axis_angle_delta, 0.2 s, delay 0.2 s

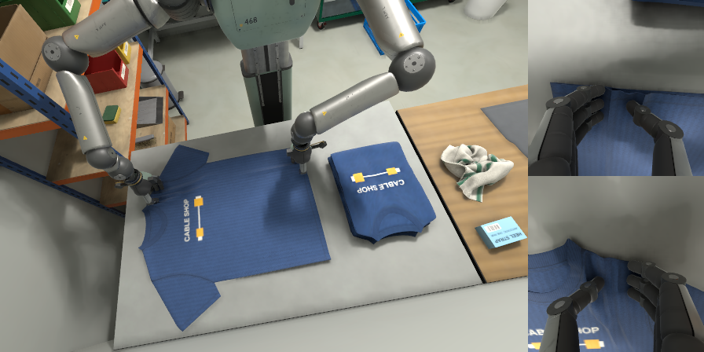R 367 -569 819, 0 0 -100, -100 1 0, 32, tips 0 -26 145, 23 26 147, 0 24 146, -23 24 146. L 373 39 819, 0 0 -100, 100 -2 0, 32, tips 0 24 145, 23 -25 146, 0 -25 146, -23 -25 146. Base. Camera 817 -101 1709, -43 -1 -90, 18 98 -10

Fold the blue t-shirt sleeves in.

right position: -0.1 0.0 -0.4; rotation: -0.19 0.89 -0.41 0.1; gripper: 0.0; thumb: 0.0 2.3 -0.9; index: 0.0 -1.5 -0.3; middle: 0.0 -1.4 -0.3; ring: 0.0 -1.3 -0.3
left position: 0.0 0.0 -0.2; gripper: 0.0; thumb: 0.0 -2.1 -0.7; index: 0.0 1.2 -0.2; middle: 0.0 1.3 -0.2; ring: 0.0 1.3 -0.2
base: 0.0 0.0 0.0
